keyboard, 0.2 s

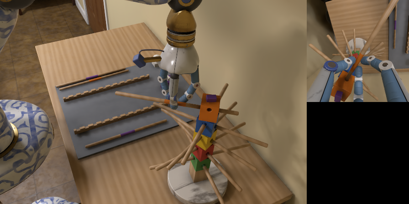R 53 491 529, -3 99 -14, 27 14 95, 14, tips 0 -14 148, 13 8 146, -13 10 147. Base. Camera 807, 0 68 73, 100 0 0

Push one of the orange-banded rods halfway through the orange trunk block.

> x3 thumb 0 -1 0
